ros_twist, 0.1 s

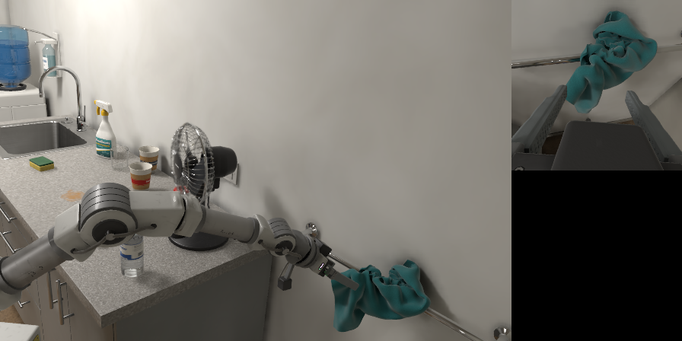R 771 291 1083, 70 40 -59, 50 -87 0, 80. Camera 542 -578 1677, 0 93 -37, 100 4 9

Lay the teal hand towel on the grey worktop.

twist: {linear: {x: 0.065, y: 0.047, z: -0.046}, angular: {x: 0.07, y: -0.17, z: 0.09}}
gripper: {position: 0.080}
